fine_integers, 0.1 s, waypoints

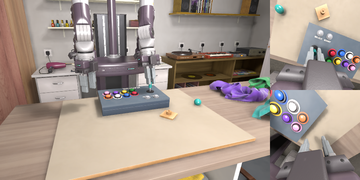R 396 -186 105, 0 0 -100, 79 -62 0, 45. L 408 98 111, 26 5 -97, 17 -99 0, 13. Base. Camera 1133 -192 353, -90 26 -34, 28 96 0
39613,-18621,10475,-28204,-13742,28,4477,40783,9758,11091,-30787,-2604,-4058,1344,0,0,0

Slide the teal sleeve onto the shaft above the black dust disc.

39624,-18551,10505,-28205,-13742,25,4477,40765,9744,11112,-30792,-2617,-4039,32,6,25,1
